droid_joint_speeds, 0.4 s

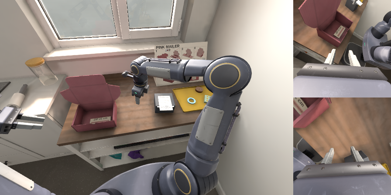R joints -4 26 21 91 -29 69 -19, 481 -124 874, 8 4 -100, 79 -62 4, 55. L joints 5 27 -41 75 37 104 -113, 435 347 919, 0 -74 -67, -94 -23 25, 42. Torso joints 342. Base. Head -18 47. Camera 48 -24 1356, 65 -21 -73, -31 -95 0

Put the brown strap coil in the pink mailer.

[0.33, -0.22, -0.20, 0.06, 0.10, -0.17, 0.07, 0.50, 0.00, 0.00, 0.00, 0.00, 0.00, 0.00, 0.00, 0.62, 0.000, 0.000, 0.000, 0.000, 0.00, 0.00]
